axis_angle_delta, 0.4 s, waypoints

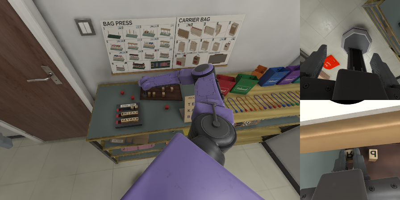R 617 -517 66, 63 -44 -64, -58 -82 -1, 17. L 428 176 406, 0 0 -100, 0 -100 0, 94. Head -46 51. Camera 103 -55 691, 43 -45 -78, -72 -69 0

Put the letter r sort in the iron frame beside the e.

right position: -7.8 6.4 2.2; rotation: -0.21 -0.23 -0.95 1.6; gripper: 0.0
left position: 0.0 0.0 0.0; rotation: -0.13 -0.45 0.88 0.1
